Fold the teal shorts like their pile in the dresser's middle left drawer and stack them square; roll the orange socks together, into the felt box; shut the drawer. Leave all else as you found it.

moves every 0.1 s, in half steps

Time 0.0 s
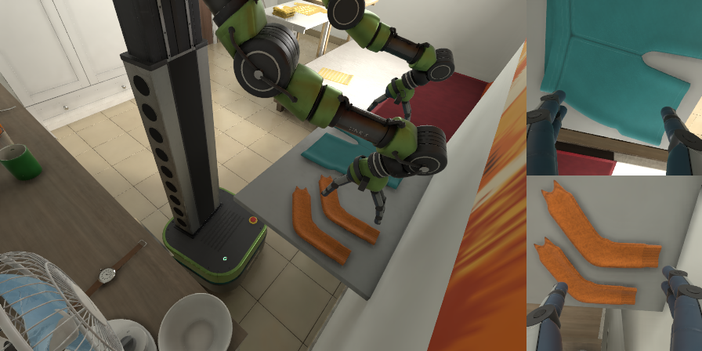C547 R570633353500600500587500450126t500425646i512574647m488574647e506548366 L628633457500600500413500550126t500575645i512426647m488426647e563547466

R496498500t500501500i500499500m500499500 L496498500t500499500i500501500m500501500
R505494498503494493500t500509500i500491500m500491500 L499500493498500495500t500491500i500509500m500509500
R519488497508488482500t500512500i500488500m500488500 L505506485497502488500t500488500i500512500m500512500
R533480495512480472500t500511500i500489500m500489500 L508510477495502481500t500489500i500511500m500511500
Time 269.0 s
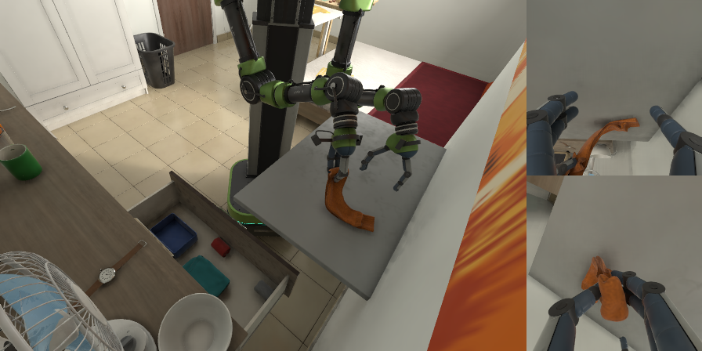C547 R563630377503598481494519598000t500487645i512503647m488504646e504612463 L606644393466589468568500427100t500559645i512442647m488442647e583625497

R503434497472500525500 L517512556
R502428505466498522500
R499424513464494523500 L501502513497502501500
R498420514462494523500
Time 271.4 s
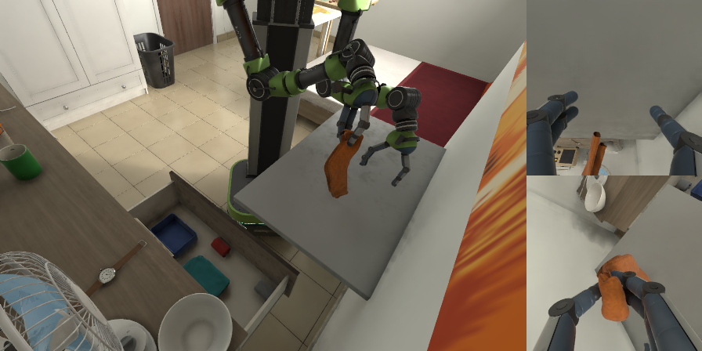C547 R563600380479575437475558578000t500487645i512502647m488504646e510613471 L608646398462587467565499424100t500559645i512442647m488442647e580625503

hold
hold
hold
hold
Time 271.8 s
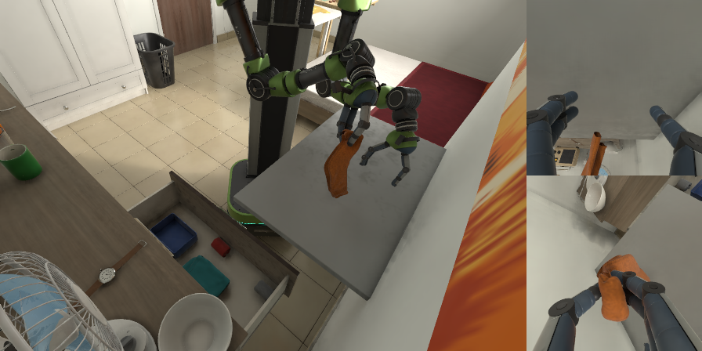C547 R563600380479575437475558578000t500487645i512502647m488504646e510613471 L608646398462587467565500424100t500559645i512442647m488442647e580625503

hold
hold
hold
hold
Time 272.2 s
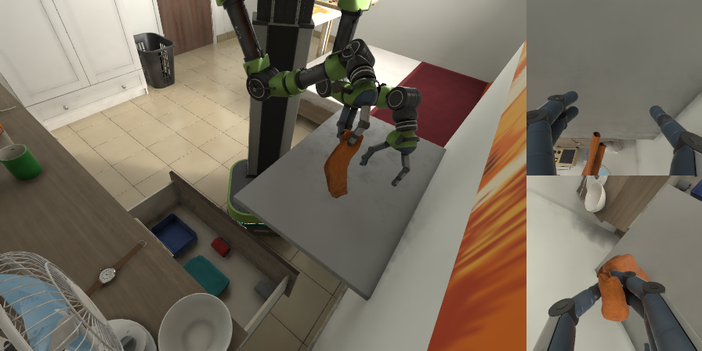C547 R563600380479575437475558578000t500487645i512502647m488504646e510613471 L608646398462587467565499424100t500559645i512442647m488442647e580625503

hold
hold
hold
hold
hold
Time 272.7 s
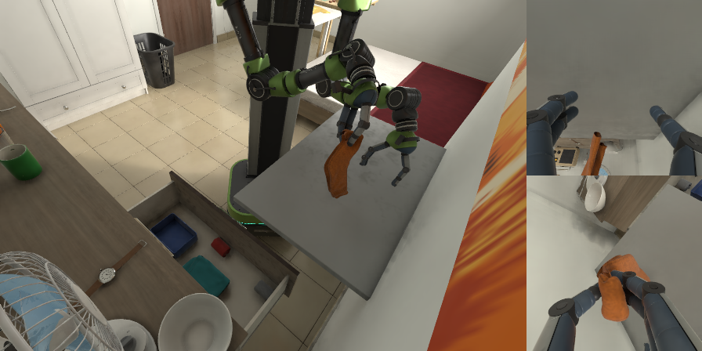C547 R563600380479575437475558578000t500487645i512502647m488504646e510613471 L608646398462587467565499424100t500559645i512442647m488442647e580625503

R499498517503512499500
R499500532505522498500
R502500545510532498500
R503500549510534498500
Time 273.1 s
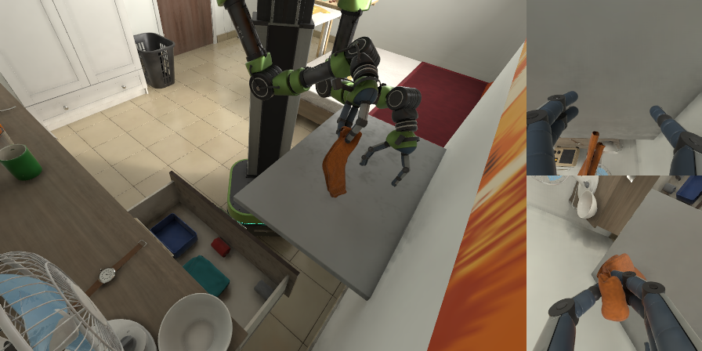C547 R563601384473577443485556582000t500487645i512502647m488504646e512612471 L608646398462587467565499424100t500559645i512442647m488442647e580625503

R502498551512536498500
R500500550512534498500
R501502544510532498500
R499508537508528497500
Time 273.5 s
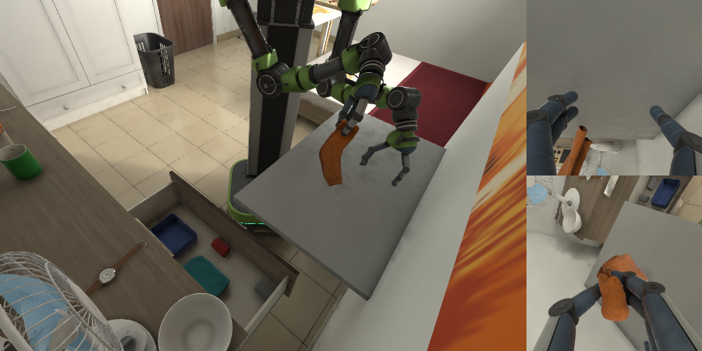C547 R563601392464581453502551586000t500487645i512502647m488504646e518608471 L608646398462587467565499424100t500559645i512442647m488442647e580625503

R499510532507524499500
R499514528505520498500
R499516506503514499500
R501520483498508499500
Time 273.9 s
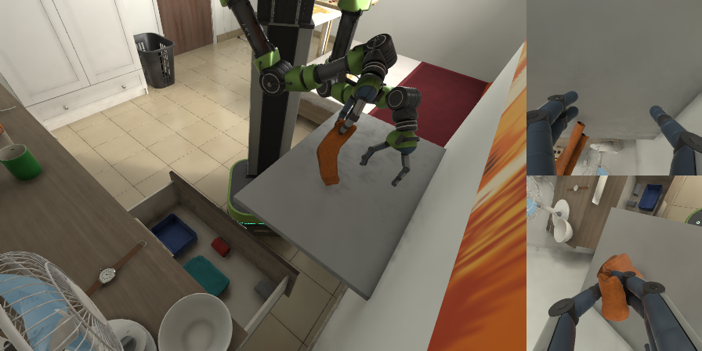C547 R563604395460582459511548587000t500488645i512502647m488504646e521607471 L608646398462587467565499424100t500559645i512442647m488442647e580625503

R503524464496502500500
R502526455
R502526455494498499500
R504524456494498499500
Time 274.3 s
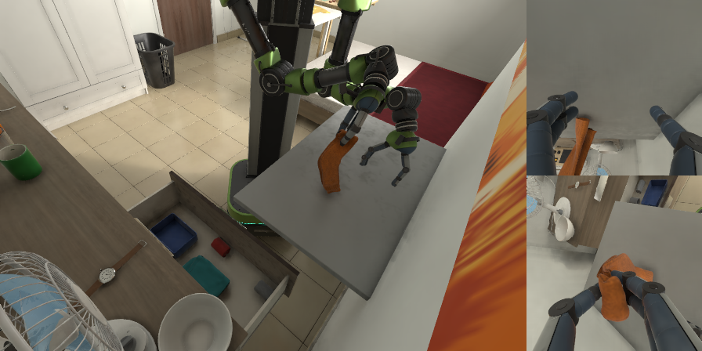C547 R564608389460581458511550586000t500488645i512502647m488504646e521606468 L608646398462587467565499424100t500559645i512442647m488442647e580625503

R504524456494498499500
R504524456494496499500
R503528458492494499500
R501532463490492498500
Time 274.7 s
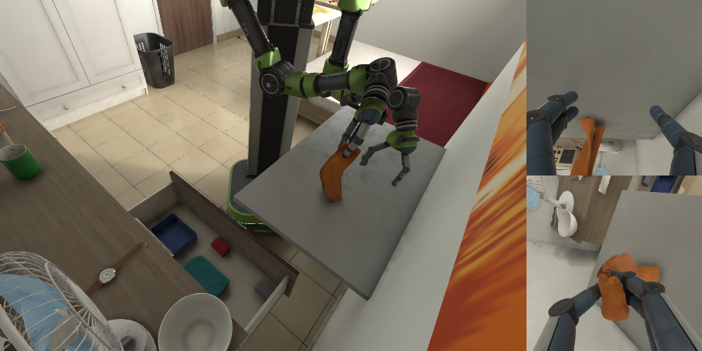C547 R565612380461579454509554584000t500488645i512502647m488504646e521605466 L608646398462587467565499424100t500559645i512442647m488442647e580625503

R499534467488492497500
R498534469488490497500
R500534470488490497500
R501534468489490495500
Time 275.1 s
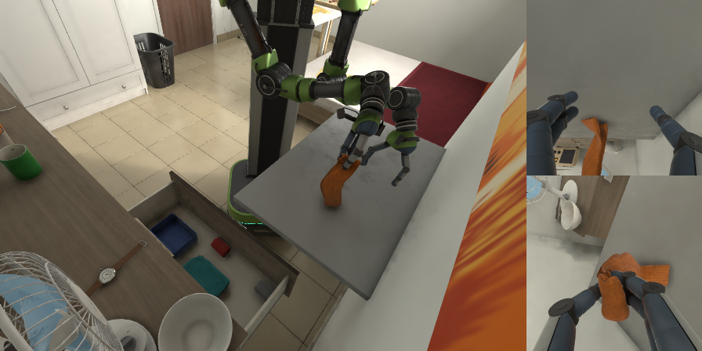C547 R566618375464577447506559581000t500487645i512502647m488504646e518607466 L608646398462587467565499424100t500559645i512442647m488442647e580625503

R501534468489490495500
R499534467489490495500
R498534469488488497500
R499534471488490497500
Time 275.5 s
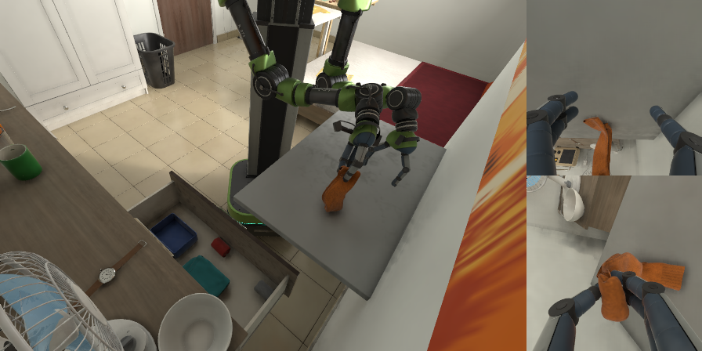C547 R566624369469574441503563577000t500487645i512502647m488504646e515608466 L608646398462587467565500424100t500559645i512442647m488442647e580625503

R500524480491492496500
R500512489494496498500
R499504497
hold
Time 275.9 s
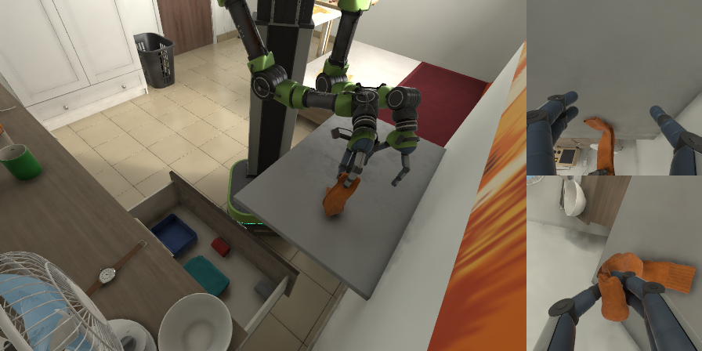C547 R567626367471573438502565576000t500487645i512502647m488504646e514609466 L608646398462587467565499424100t500559645i512442647m488442647e580625503

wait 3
R497496501
hold
hold
R494508493493496497500
R493520486489492495500
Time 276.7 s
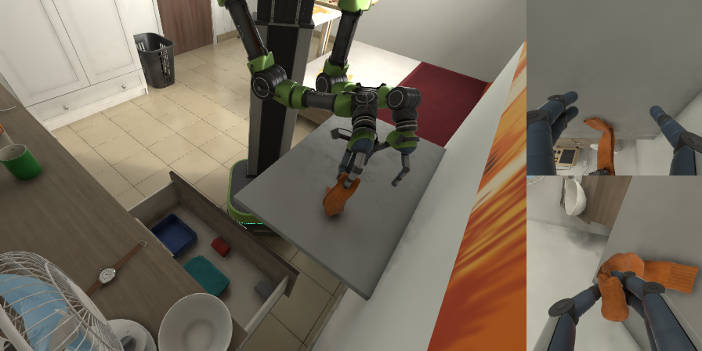C547 R566627366472572436501567575000t500487645i512502647m488504646e514609466 L608646398462587467565500424100t500559645i512442647m488442647e580624503

R490530478483490493500
R491534476483488493500
R491536476482488492500
R491536476482488490500
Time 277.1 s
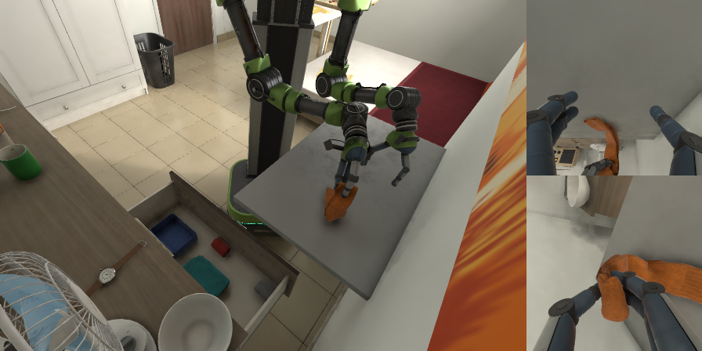C547 R565632362479567429500573568000t500487645i512502647m488504646e510611468 L608646398462587467565499424100t500559645i512442647m488442647e580625503

R489536476482488490500
R491534476482488490500
R491530476485488494500
R490528478487490494500
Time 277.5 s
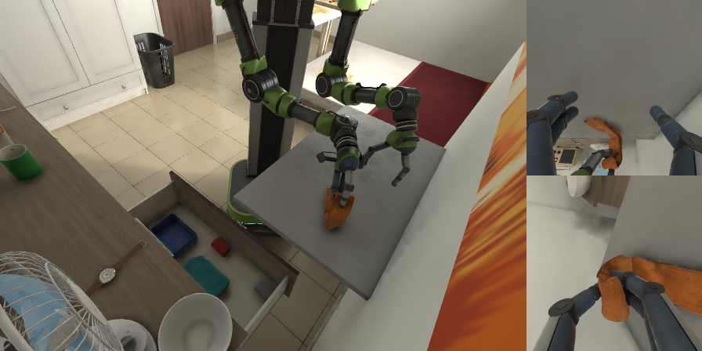C547 R564638357487561422499579562000t500487645i512502647m488504646e506613468 L608646398462587467565499424100t500559645i512442647m488442647e580625503

R490524478490492493500
R492524479490494493500
R492522479492494494500
R492522479492492494500
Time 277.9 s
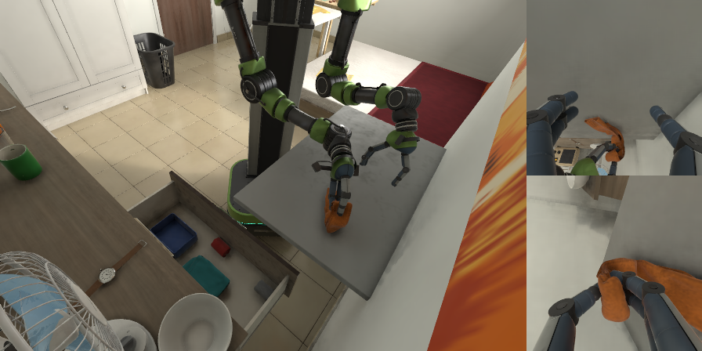C547 R563642353492557418500582558000t500487645i512502647m488504646e505614468 L608646398462587467565499424100t500559645i512442647m488442647e580625503

R491522481492492494500
R491522481492492494500
R489522480493494495500
R491520481495494496500
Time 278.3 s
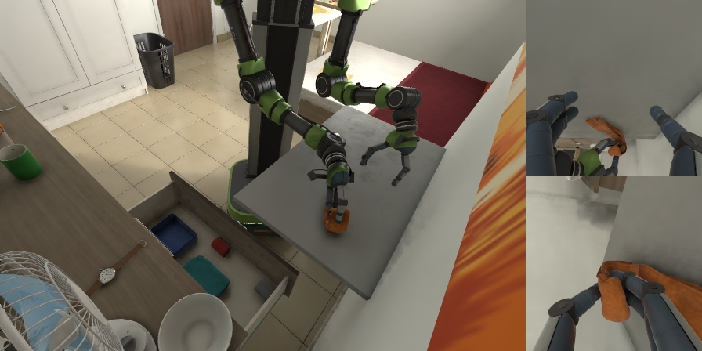C547 R562646350497554416500584554000t500487645i512502647m488504646e504614466 L608646398462587467565499424100t500559645i512442647m488442647e580625503

R491518481495494496500
R493516482497494497500
hold
R496506494
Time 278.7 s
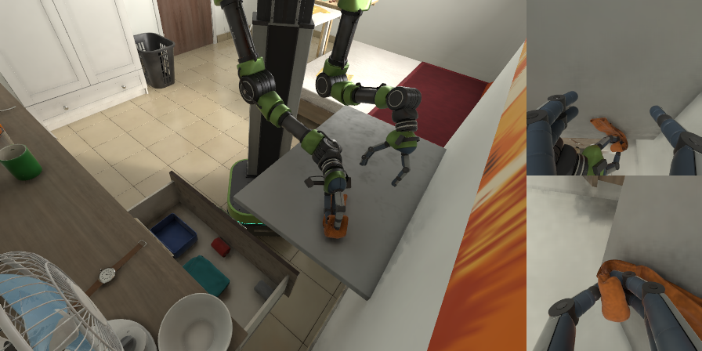C547 R562648347500553415500585553000t500487645i512502647m488504646e503613465 L608646398462587467565499424100t500559645i512442647m488442647e580625503

R497500501498498499500
R497500501
hold
hold
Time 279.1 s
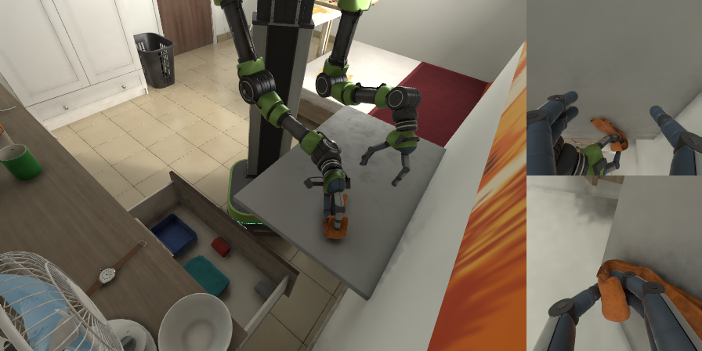C547 R561649347501553415499585553000t500487645i512502647m488504646e503613465 L608646398462587467565499424100t500559645i512442647m488442647e580625503

hold
R499496502502502501500t500519490i500486492m500487493
R498494504t500507496i500500497m500500498
R498492504503502499500t500493500i500516500m500515501
R498492506503500499500t500488501i500517500m500519501
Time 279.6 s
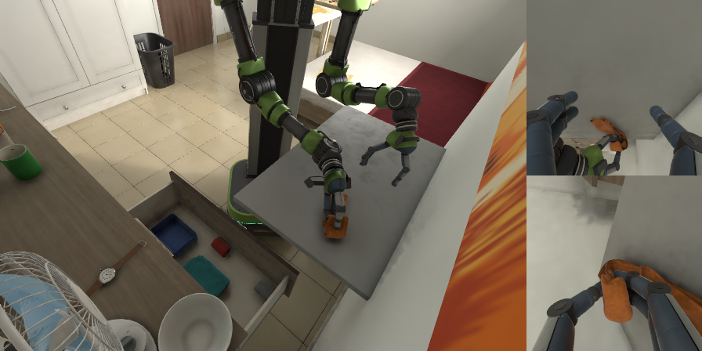C547 R561648347500554416500584554007t500485644i512509646m488511646e503613464 L608646398462587467565500424100t500559645i512442647m488442647e580625503

R500494511504502500500t500485502i500521501m500520501
R499496517504502500500t500491501i500513500m500511500
R501496522504504500500t500497500i500506500m500504500
R502496525504504500500
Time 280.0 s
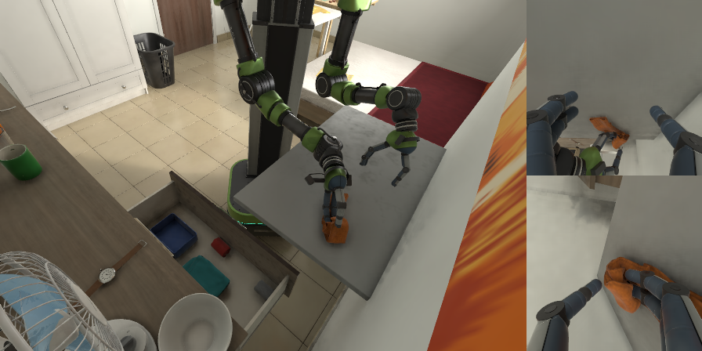C547 R562647349499556417501583556033t500474646i512523646m488524646e503614466 L608646398462587467565499424100t500559645i512442647m488442647e580624503

R502496525504504500500i500501501
R500496524504504500500
R501494527504508500500
R502490529507512499500
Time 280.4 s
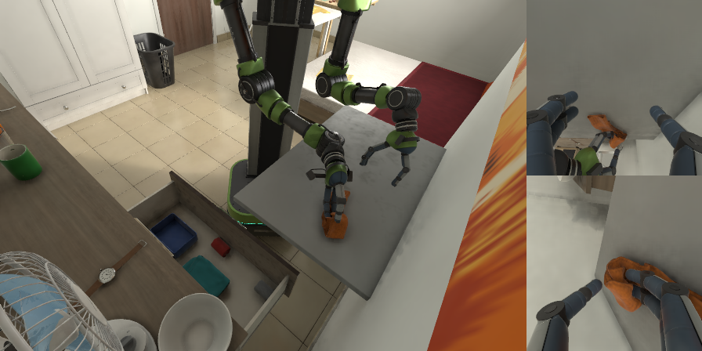C547 R562647353497558418502582558033t500475645i512524647m488524647e503614468 L608646398462587467565500424100t500559645i512442647m488442647e580625503

R504486530509514500500
R502482529509516500500
R502474525506516501500
R501464518503518499500
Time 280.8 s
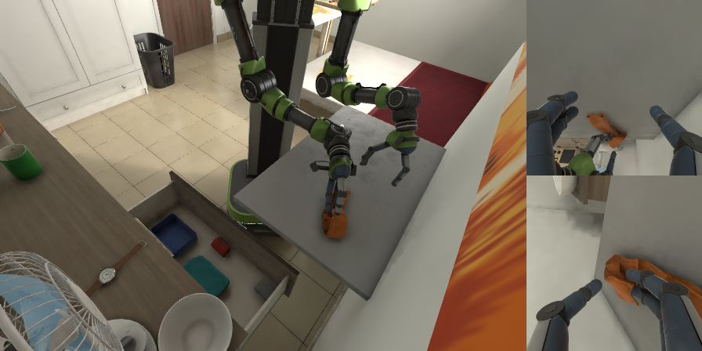C547 R563644357490561422508579561033t500475645i512524647m488524647e505614469 L608646398462587467565500424100t500559645i512442647m488442647e580625503

R502458512503518499500
R500456509500518500500
R499466506500514500500
R498480504
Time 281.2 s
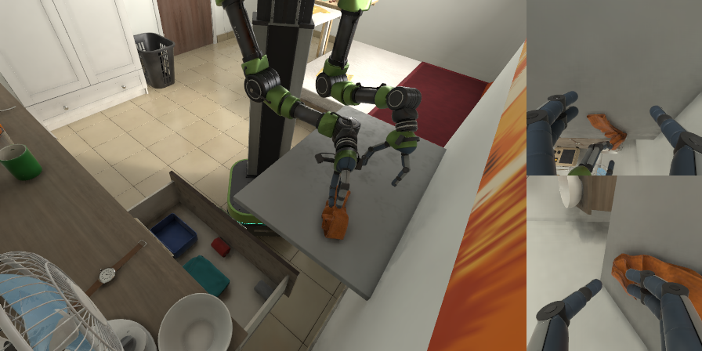C547 R563638359483562423513579560033t500475645i512524647m488524647e508612468 L608646398462587467565500424100t500559645i512442647m488442647e580625503

hold
hold
hold
hold
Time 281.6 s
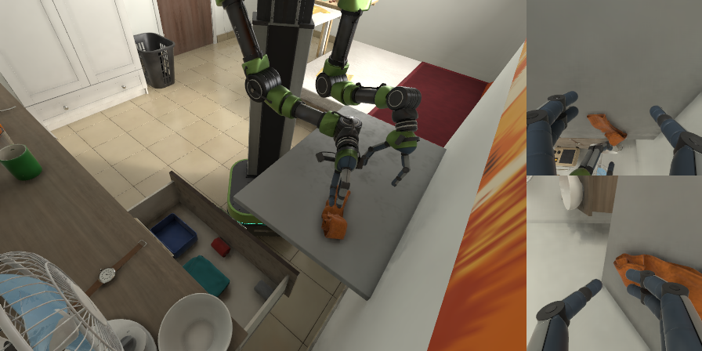C547 R563638358482562423514579560033t500475645i512524647m488524647e509612467 L608646398462587467565499424100t500559645i512442647m488442647e580625503

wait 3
R498496499511504496500t500494500i500506500m500506500 L494496499500502500500t500495500i500504500m500505500
R497494497520508494500t500486500i500514500m500514500 L488496497
R499492493529512489500t500478500i500522500m500522500 L485494495499502502500t500495500i500504500
R499494493533514488500t500479500i500521500m500521500 L483494495t500495500i500504500m500505500
